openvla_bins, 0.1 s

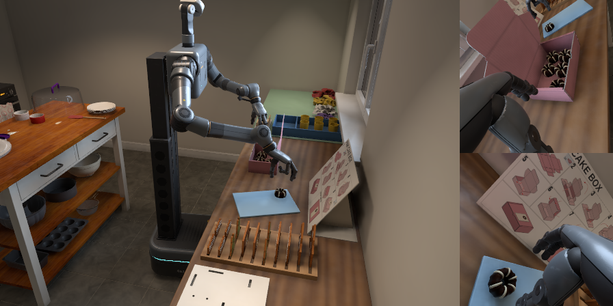R 238 105 1569, -2 96 29, 97 9 -24, 74, tips 17 1 124, 28 91 125, 6 92 125, -13 40 67. L 166 -162 2056, -2 90 44, -49 -39 78, 96, tips 16 13 122, 29 -105 124, 6 -107 125, -13 -40 67. Base. Camera 891, 2 -90 -44

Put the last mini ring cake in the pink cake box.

128 141 135 128 128 128 195 128 128 128 128 128 128 128 128 128 128 128 128 128 128 128 128 128 128 254 128 128 128 128 128 128 128 128 128 128 128 128 128 128 128
